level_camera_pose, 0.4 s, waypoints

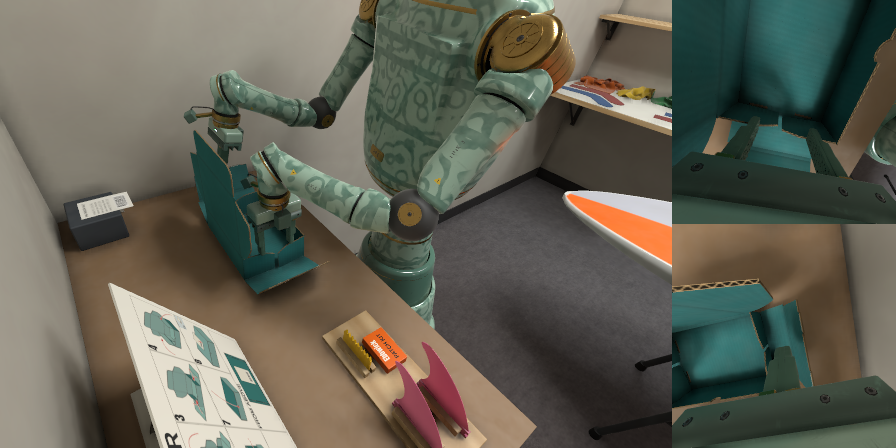R -272 501 841, -17 98 -12, -59 -1 80, 0. L -96 563 618, 1 100 1, 79 -1 61, 66. Base. Camera 1422, 5 62 78, 100 -8 0
R432625460483598488441499580000 L476641405501600501579499561066 B500500500

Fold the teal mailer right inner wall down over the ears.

R424632471488598483441507581000 L476643405499600500579500561065
